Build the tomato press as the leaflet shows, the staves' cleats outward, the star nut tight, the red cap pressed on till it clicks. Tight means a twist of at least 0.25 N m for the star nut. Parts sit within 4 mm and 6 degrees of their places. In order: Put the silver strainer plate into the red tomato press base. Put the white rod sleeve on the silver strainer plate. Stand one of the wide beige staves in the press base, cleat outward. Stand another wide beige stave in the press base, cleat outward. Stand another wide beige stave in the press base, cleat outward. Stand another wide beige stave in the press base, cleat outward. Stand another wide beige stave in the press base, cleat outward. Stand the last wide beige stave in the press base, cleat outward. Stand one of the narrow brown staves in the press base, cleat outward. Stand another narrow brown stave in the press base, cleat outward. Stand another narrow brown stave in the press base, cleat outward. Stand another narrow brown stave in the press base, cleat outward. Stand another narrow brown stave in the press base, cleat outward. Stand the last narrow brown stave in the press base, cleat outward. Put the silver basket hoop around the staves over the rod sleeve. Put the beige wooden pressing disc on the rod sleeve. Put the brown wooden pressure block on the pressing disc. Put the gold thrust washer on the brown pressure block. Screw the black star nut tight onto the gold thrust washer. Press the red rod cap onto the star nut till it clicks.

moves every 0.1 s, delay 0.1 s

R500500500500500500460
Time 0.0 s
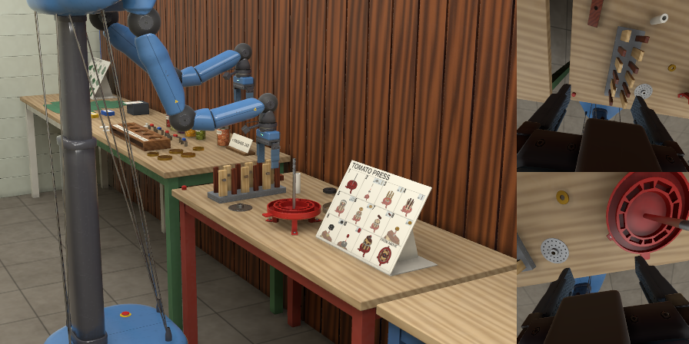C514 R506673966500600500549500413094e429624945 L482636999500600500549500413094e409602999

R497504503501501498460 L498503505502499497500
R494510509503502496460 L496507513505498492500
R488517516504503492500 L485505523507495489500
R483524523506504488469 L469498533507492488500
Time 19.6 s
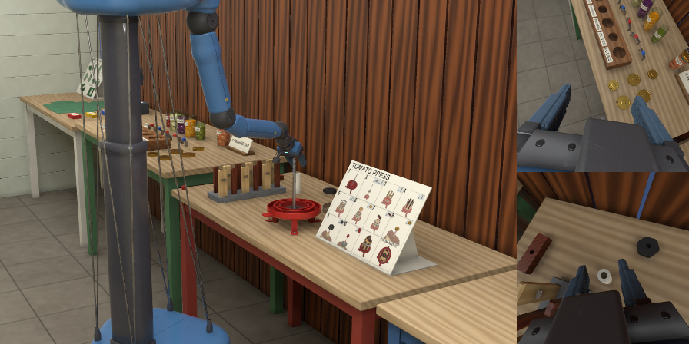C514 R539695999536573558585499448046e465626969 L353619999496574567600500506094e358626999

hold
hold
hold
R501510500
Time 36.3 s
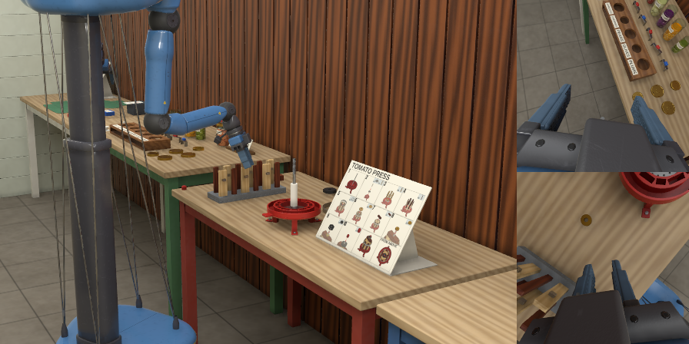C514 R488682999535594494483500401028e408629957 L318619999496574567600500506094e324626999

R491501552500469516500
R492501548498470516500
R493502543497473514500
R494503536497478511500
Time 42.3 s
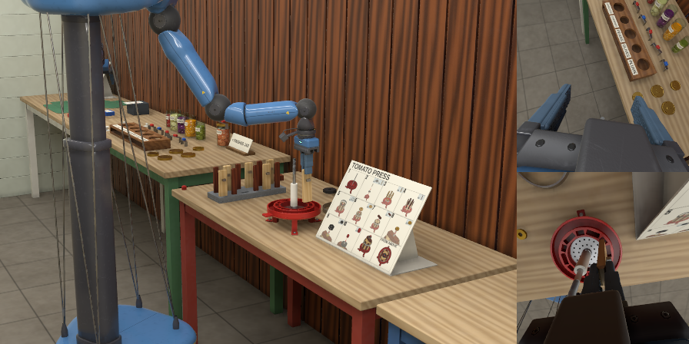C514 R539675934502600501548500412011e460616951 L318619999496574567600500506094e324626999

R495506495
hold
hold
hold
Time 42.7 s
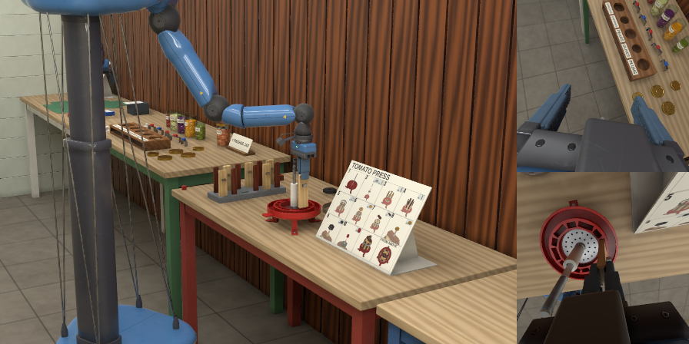C514 R538677932501600501548500413011e459616950 L318619999496574567600500506094e324626999

R500503500
R500505500500500501500
R500505500
R501505500
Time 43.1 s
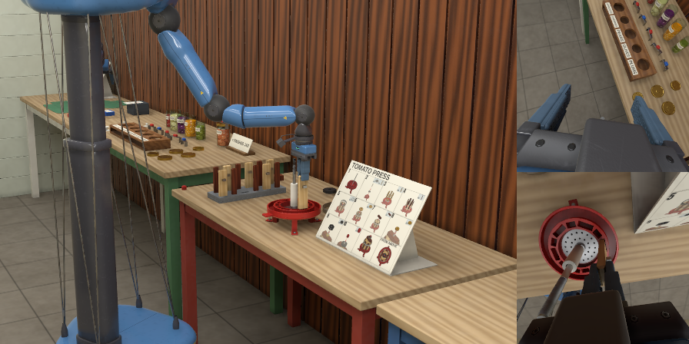C514 R538678932500600501548501413011e460616950 L318619999496574567600500506094e324626999

R500506500
R500506500
R500505500
R500505500
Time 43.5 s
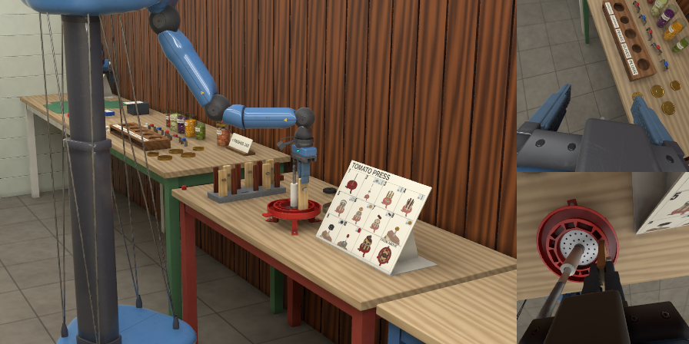C514 R538681932500600501548501413011e460616950 L318619999496574567600500506094e324626999

R500506500
R500506500
R500505500
R500505500
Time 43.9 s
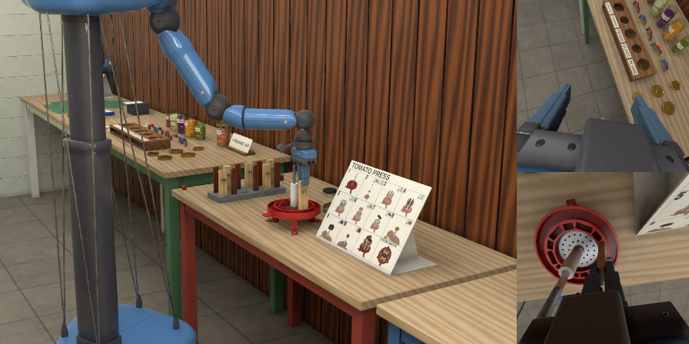C514 R538683932500600501548501413011e461615950 L318619999496574567600500506094e324626999

R500504500
hold
hold
R500503500
R501501500
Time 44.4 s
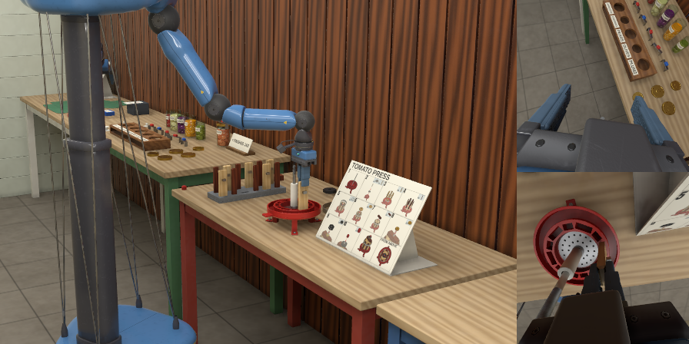C514 R538683932500600500548500413011e461615950 L318619999496574567600500506094e324626999

hold
hold
hold
R500500500500500500500
hold
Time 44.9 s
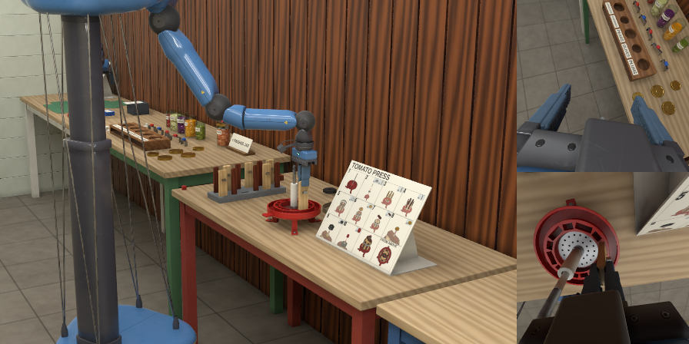C514 R538683932499600500548501413011e461615950 L318619999496574567600500506094e324627999

hold
R500501500
R500501500500500500510
R500501500500500500509
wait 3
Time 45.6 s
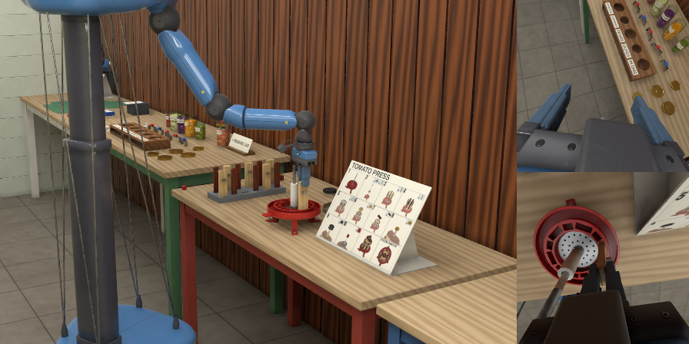C514 R538683932499600500549501413020e461615950 L318619999496574567600500506094e324626999

hold
hold
R499494500
R499486501500500499508
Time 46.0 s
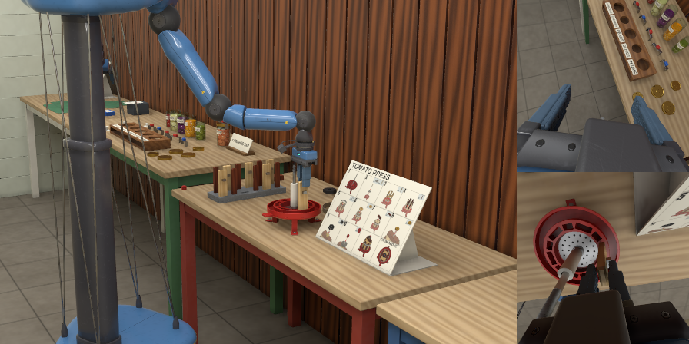C514 R538682932499600500549501413020e461615950 L318619999496574567600500506094e324626999

R502482504
R507481508
R512486518
R515493532
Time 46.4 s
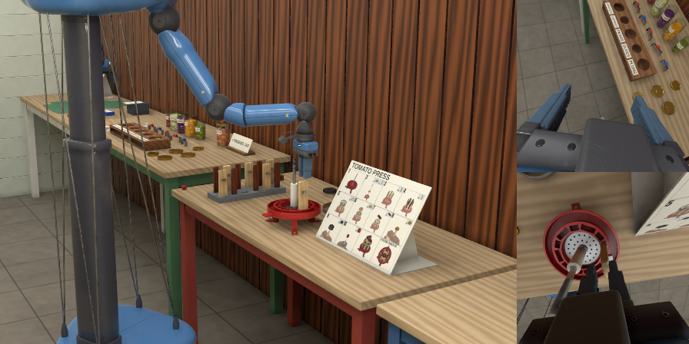C514 R541674936500600500548500413028e462615952 L318619999496574567600500506094e324626999

R506499542501500499500
R492502546501500498500
R479504545501500497500
R470504543502499497500
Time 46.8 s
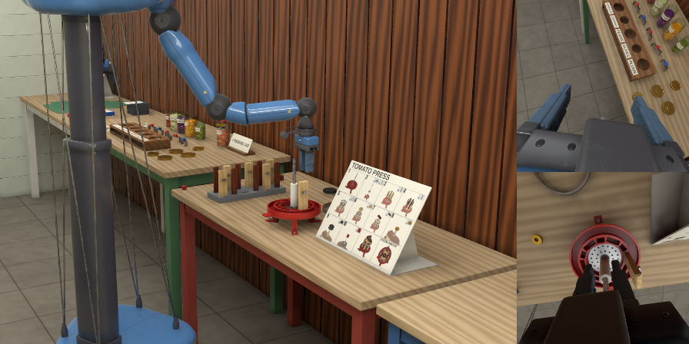C514 R539675955503600501549500413028e457618959 L318619999496574567600500506094e324626999

R463505542502499497500
R459506543502499497500
R456507543502499497500
R455507542502499497500
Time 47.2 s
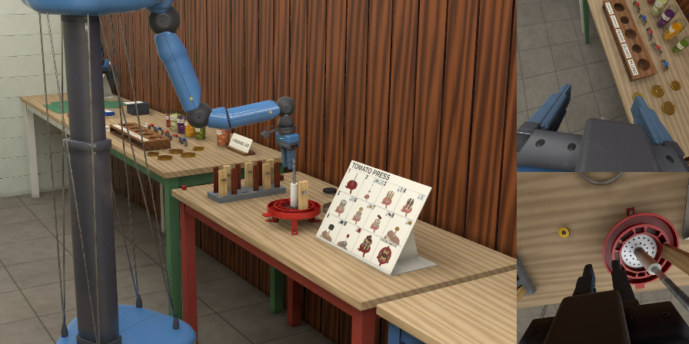C514 R521677975508600504550499413028e438626964 L318619999496574567600500506094e324626999

R455507542503500497500
R454507541503500497500
R453507540502500497500
R453508540502500497500
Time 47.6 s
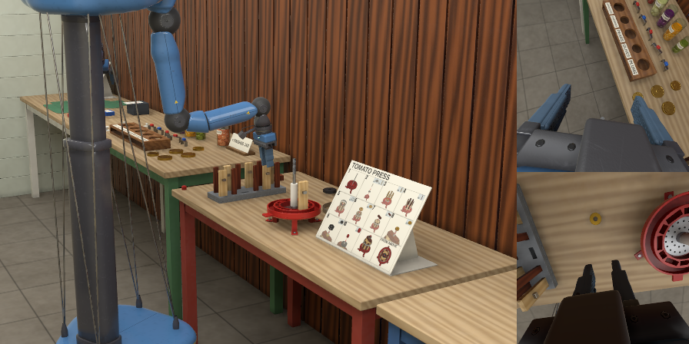C514 R501679993513599506550499413028e418629963 L318619999496574567600500506094e324626999

R452508539503499497500
R452507539503499497500
R453506539503500497500
R453506538503500497500
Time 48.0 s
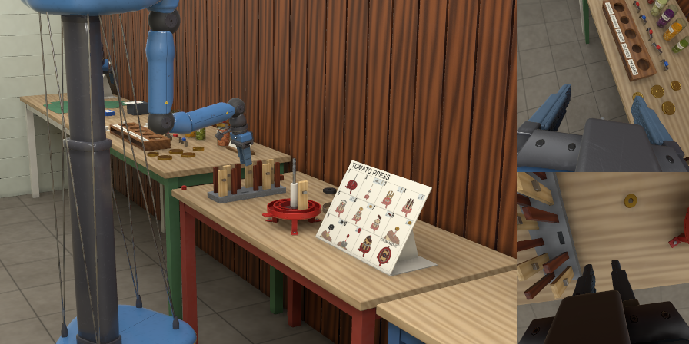C514 R480682999518598510550499414028e406629956 L318619999496574567600500506094e324626999

R457507534503500498500
R464507529502500498500
R473508522
R482509515501500499500
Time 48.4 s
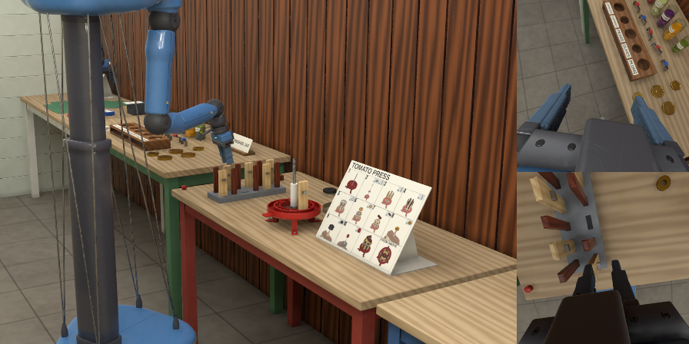C514 R464685999522597512550499413028e406628950 L318619999496574567600500506094e324626999

R491507508
R496504503
hold
hold
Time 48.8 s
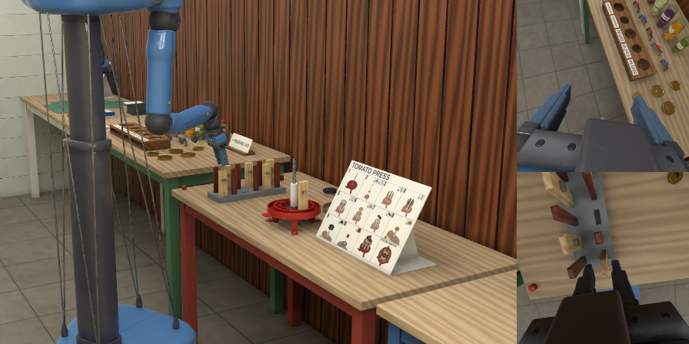C514 R461686999522597512550500413028e407628950 L318619999496574567600500506094e324626999

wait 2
R501507500
R501514500501499500500
R501519500
R500520499
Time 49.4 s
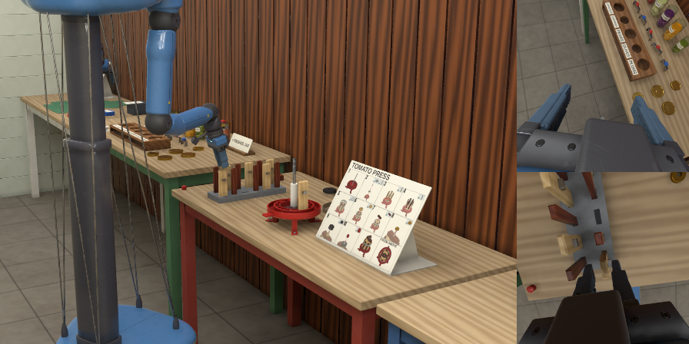C514 R462690999522597513551500414028e407628950 L318619999496574567600500506094e324626999

R500516499
R500510500500500500472
R500505500
hold
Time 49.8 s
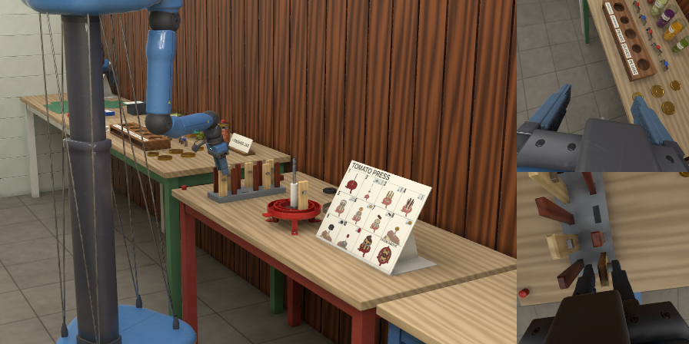C514 R462696999522597513551500414028e407628950 L318619999496574567600500506094e324626999

hold
hold
hold
hold
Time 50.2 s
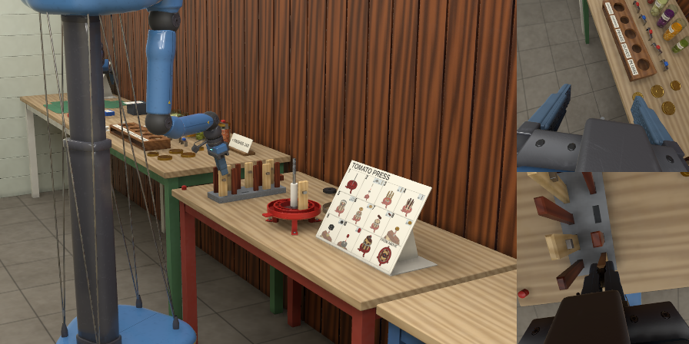C514 R462696999522597513551500414011e407628950 L318619999496574567600500506094e324626999

hold
R500490500
R501479499
R503476496499502501500
R506478489499504502500
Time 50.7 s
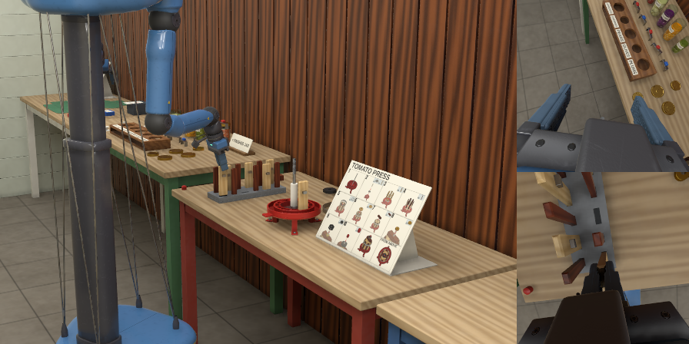C514 R462689999522597513550500413011e406628950 L318619999496574567600500506094e324626999

R516482475499508503500
R526486460498513504500
R533488452497517504500
R537489448497519503500
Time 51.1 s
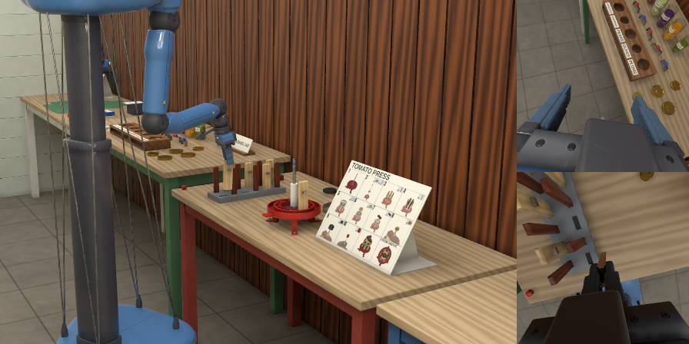C514 R472682999518598507533501406011e403628951 L318619999496574567600500506094e324626999

R539489447498519502500
R540489447499519501500
R540489447499519500500
R539489446499519499500
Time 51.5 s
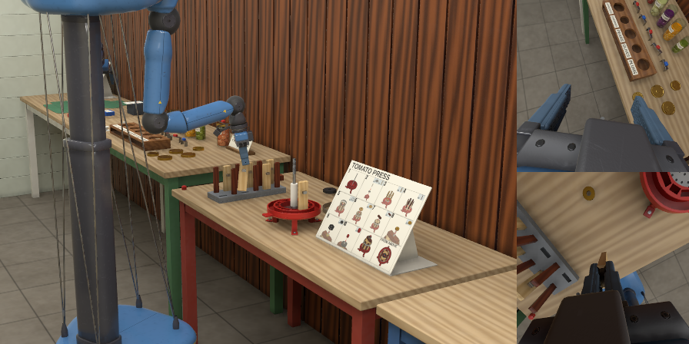C514 R489677986516599502505501400011e405629958 L318619999496574567600500506094e324626999

R538489444499519498500
R537489443499518497500
R536491443499518497500
R535493444498518497500
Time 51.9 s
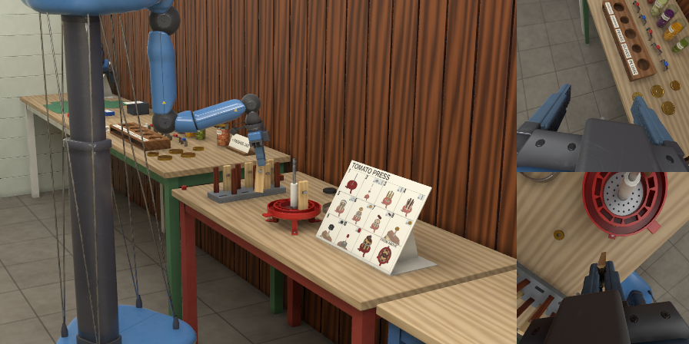C514 R505672961519598497478501402011e415629962 L318619999496574567600500506094e324626999

R534497446498517497500
R533501448498516497500
R529507455498514497500
R524511464498511497500
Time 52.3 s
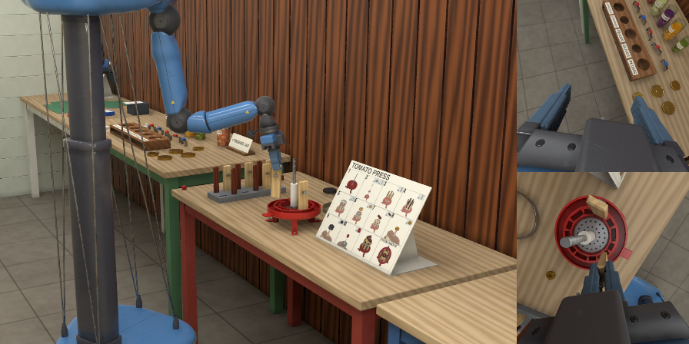C514 R518672939521597490456500410011e428628959 L318619999496574567600500506094e324626999

R517513475498507498500
R511512486499504499500
R505507494
R502502498500501499500
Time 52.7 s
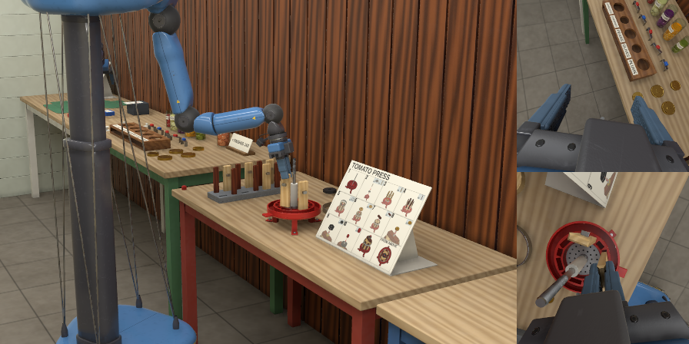C514 R523677931522597487449500414011e433627957 L318619999496574567600500506094e324626999

hold
hold
hold
R500503500
R500505500
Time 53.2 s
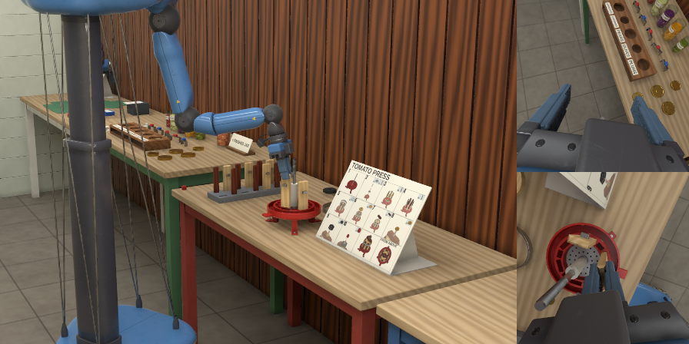C514 R523677931522597487449500414011e433627957 L318619999496574567600500506094e324626999

R500506501
R500506501
R500506500
R500506500
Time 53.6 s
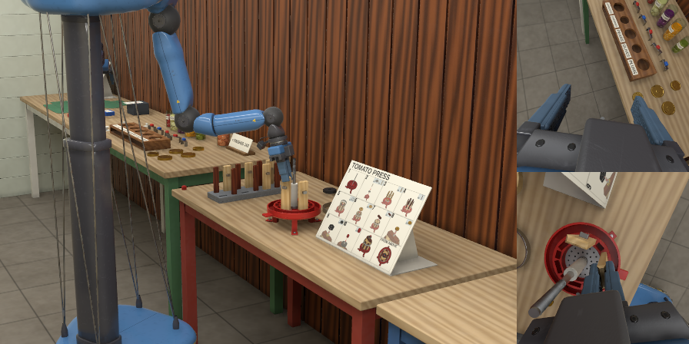C514 R523680931522597487449500414011e433627957 L318619999496574567600500506094e324626999

R500506500
R500506500
R500505500
R500505500
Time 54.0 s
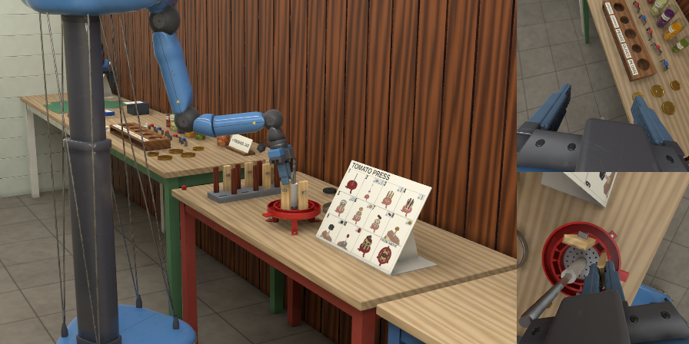C514 R523682931522597487449500414011e432627957 L318619999496574567600500506094e324626999

R500506500
R500506500
hold
R500501500
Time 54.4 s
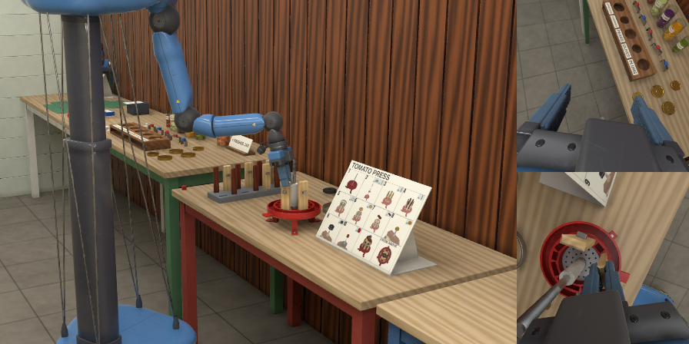C514 R523683931522597487449500414011e432627957 L318619999496574567600500506094e324626999

hold
hold
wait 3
R500501500500500500510
R500501500500500500509
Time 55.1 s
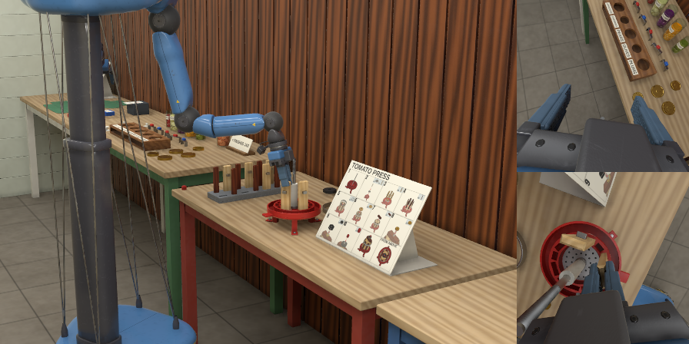C514 R523683931522597487449500414011e432627957 L318619999496574567600500506094e324626999

hold
hold
R500497500
R500488500
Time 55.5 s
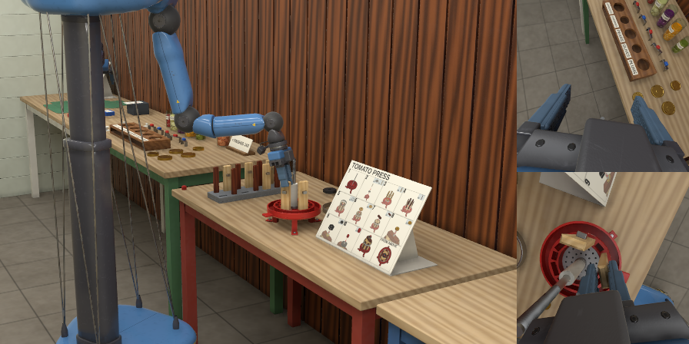C514 R523683931522597487449500414020e432627957 L318619999496574567600500506094e324626999

R499480501500500500508
R495478505500498500500
R490483513500496501500
R483492527501492502500
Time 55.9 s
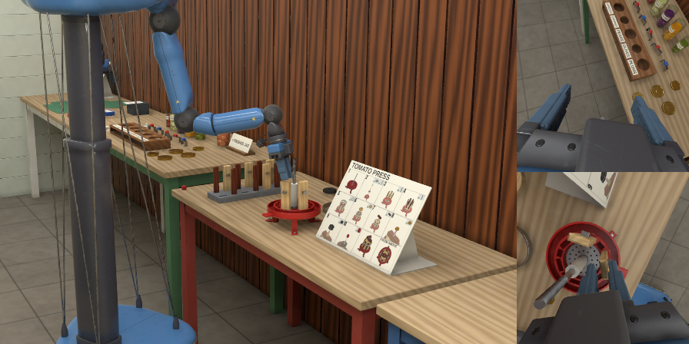C514 R522675933523597487450500413020e430628958 L318619999496574567600500506094e324626999

R479499541502488503500
R481503552502486504500
R486506559501485504500
R490507563501484504500
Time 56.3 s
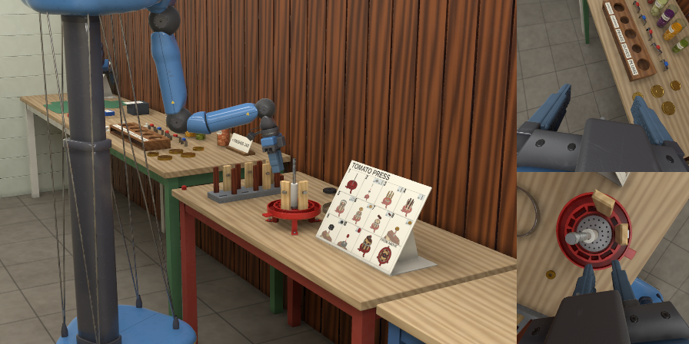C514 R514674952520598493467500406028e423629961 L318619999496574567600500506094e324626999

R493507564502484504500
R495507564502484504500
R496507563501484504500
R496508563501485504500
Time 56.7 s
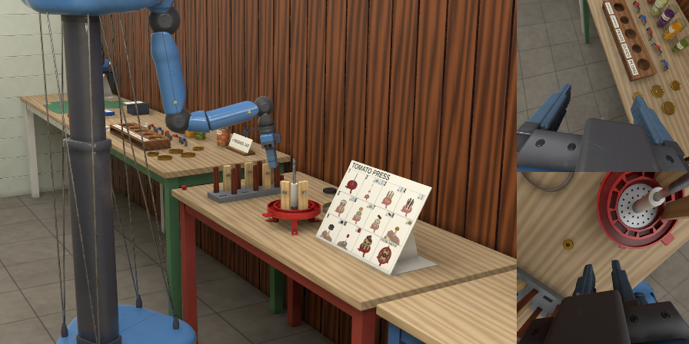C514 R511677980515599498491500400028e426628965 L318619999496574567600500506094e324626999

R496508564501485504500
R495507564500484504500
R495507564500484504500
R495507564500484504500
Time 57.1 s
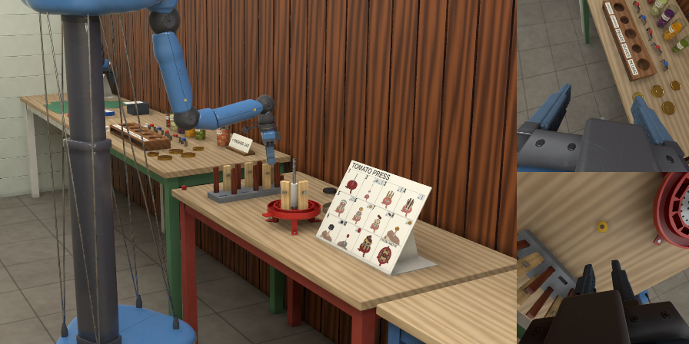C514 R509680999509600500514499401028e434626973 L318619999496574567600500506094e324626999

R494506563500484504500
R494506561500484504500
R495505557500485503500
R496505549499488503500
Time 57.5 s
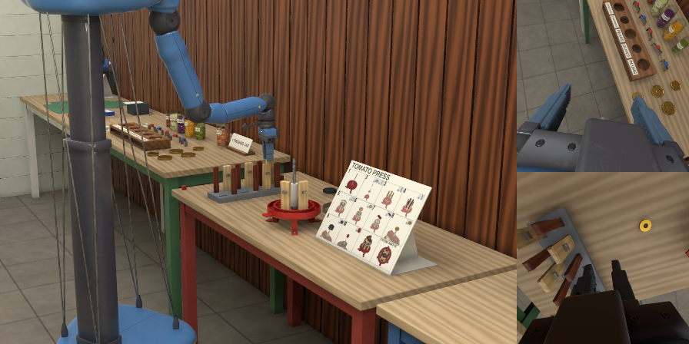C514 R507683999503600501538500407028e444620986 L318619999496574567600500506094e324626999

R496506539499490502500
R498507527500493501500
R499507515501496501500
R499504506
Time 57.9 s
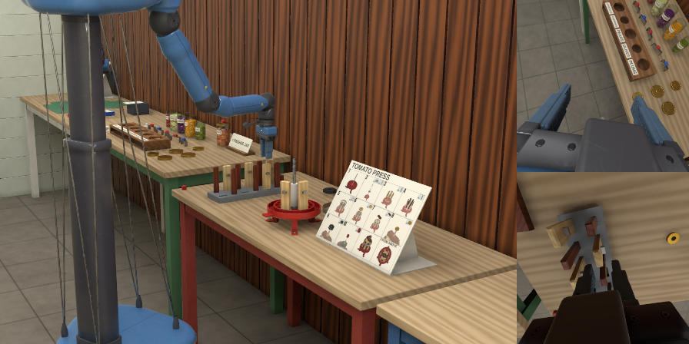C514 R506686999500600499550499413028e449615996 L318619999496574567600500506094e324626999

hold
R500500499500500500500
hold
R500503500
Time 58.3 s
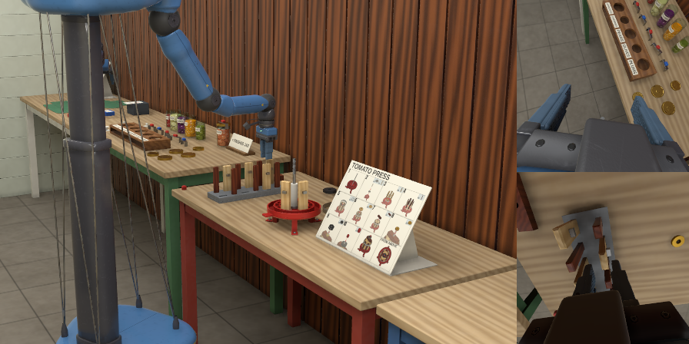C514 R506686999500600500551500414028e449615996 L318619999496574567600500506094e324626999

R500509500
R500514499
R500518499
R500519499
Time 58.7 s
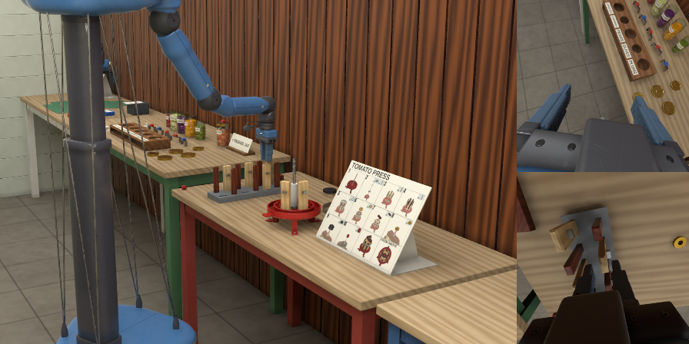C514 R506690999500600500550500414028e450614997 L318619999496574567600500506094e324626999

R500515500
R500509500500500500472
R500504500
hold
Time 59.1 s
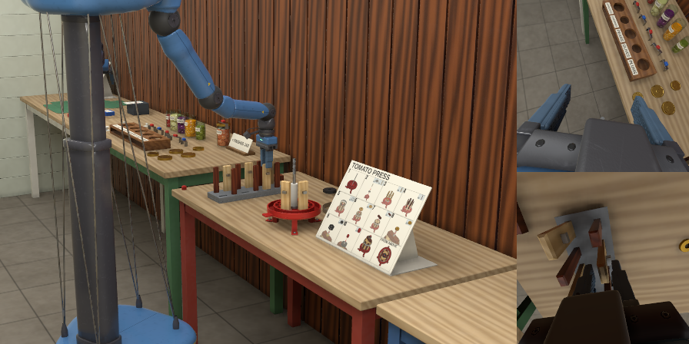C514 R506696999499600500550500414028e451613998 L318619999496574567600500506094e324626999

hold
hold
hold
hold
hold
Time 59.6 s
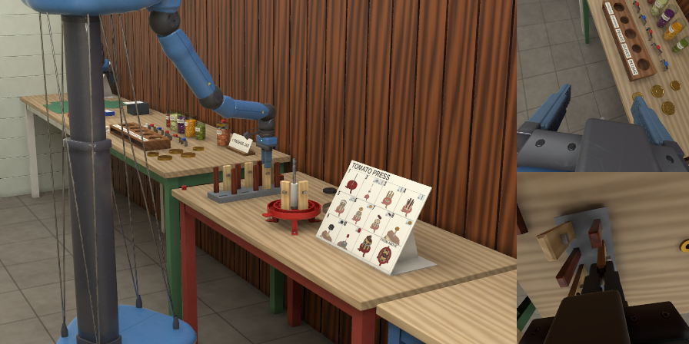C514 R506696999500600500550500414011e451613998 L318619999496574567600500506094e324626999

R500491500
R500481499
R501477497500499500500
R504478492500498500500
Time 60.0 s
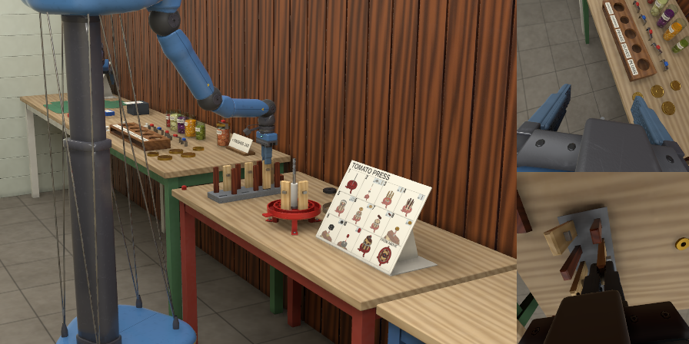C514 R506689999500600500551500414011e450615996 L318619999496574567600500506094e324626999

R510482479500494499500
R516488464500490499500
R521491453500487500500
R523491447500486500500
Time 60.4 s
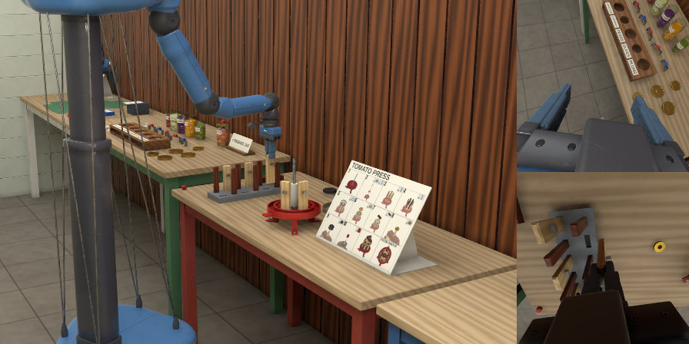C514 R512683999501600500562500422011e448618988 L318619999496574567600500506094e324626999

R523490444500485500500
R522490443500484500500
R521490444499484500500
R520490444499484500500
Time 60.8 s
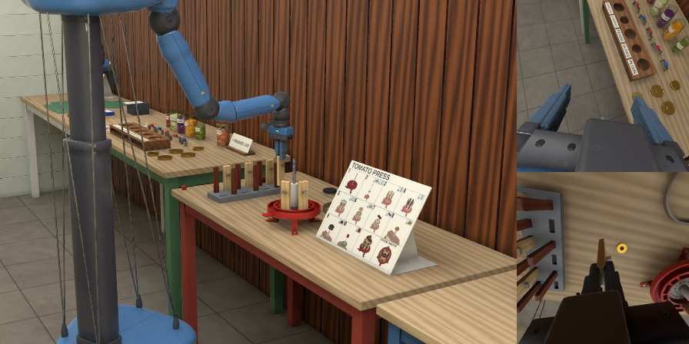C514 R522678999500600501579500439011e449621977 L318619999496574567600500506094e324626999

R521489444499484500500
R522489444499484500500
R522490444499484500500
R522491443499483500500
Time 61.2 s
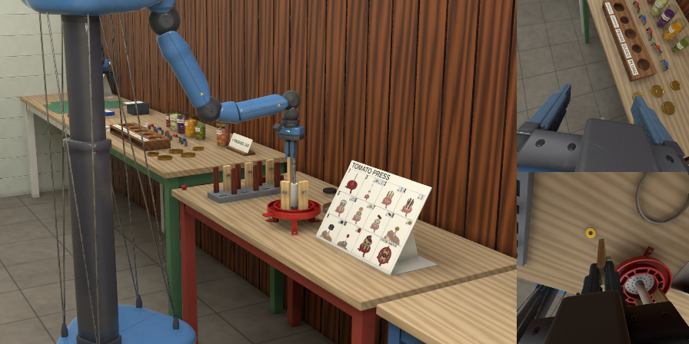C514 R531673986500600500592500460011e453620970 L318619999496574567600500506094e324626999

R521492444499484500500
R521494445500485500500
R520499447500485500500
R519503450499486499500
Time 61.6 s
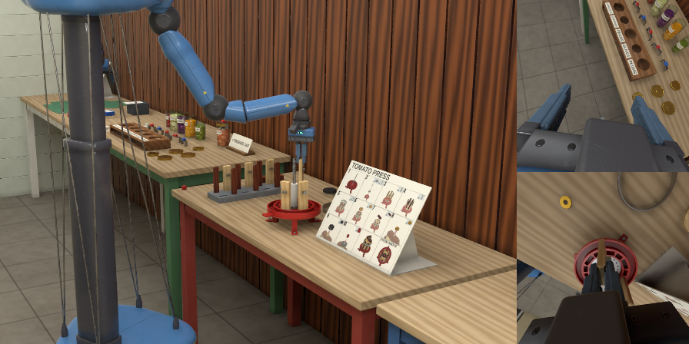C514 R540671962499600501598501482011e460617961 L318619999496574567600500506094e324626999

R515507458499488499500
R512511467499491500500
R508512477499494500500
R505510486500496499500
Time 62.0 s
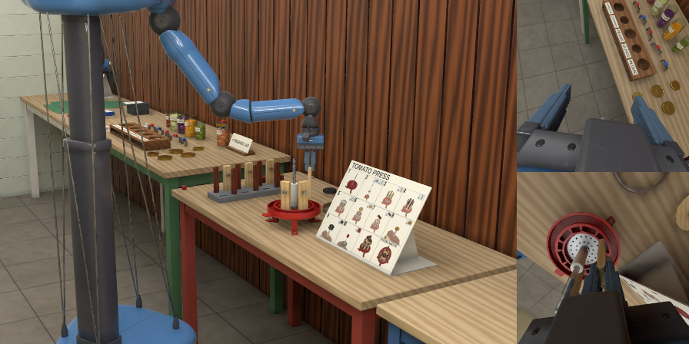C514 R545675946499600499600501497011e466613956 L318619999496574567600500506094e324626999

R501507494
R500502499
hold
hold
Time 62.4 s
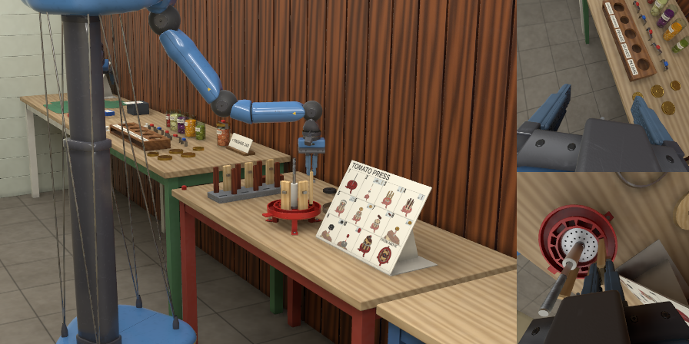C514 R545676945500600500600500498011e466612955 L318619999496574567600500506094e324626999

hold
R500503501
R500505501
R500505501
R500505500
